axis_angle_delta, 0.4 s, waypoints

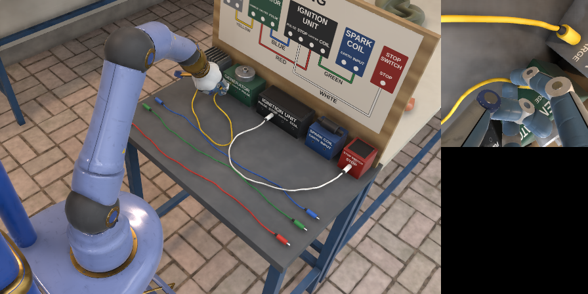R 632 170 32, 55 -1 -83, 83 -1 55, 14, tips 0 28 100, 9 -2 145, -7 -2 145. Base. Camera -163 -534 910, 52 44 -73, 69 -72 5

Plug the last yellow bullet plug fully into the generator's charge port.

position: 1.2 0.1 0.0; rotation: 0.39 -0.91 0.15 0.2; gripper: 0.1; thumb: 0.0 0.0 0.0; index: -1.0 0.7 -0.3; middle: 0.7 0.8 -0.3
base: 0.0 0.0 0.0
